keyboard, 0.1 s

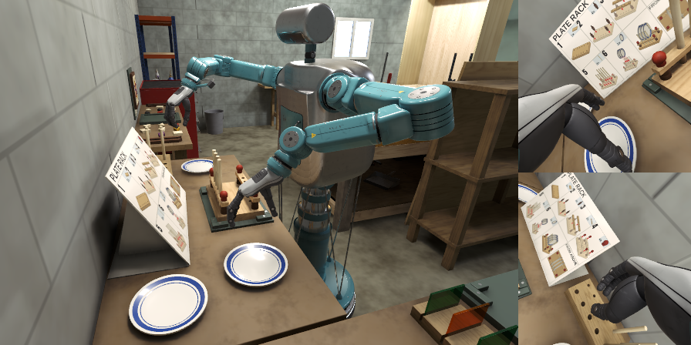R -298 276 1115, 0 100 0, -74 0 -67, 24, tips 15 27 124, 24 66 125, 7 67 125. L -10 411 671, 0 100 0, 95 0 32, 96, tips 15 12 123, 21 -106 124, 4 -106 125. Base. Camera 516, 0 39 92, 100 -1 0

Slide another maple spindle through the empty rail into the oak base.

R> a15 w17 q1 x1
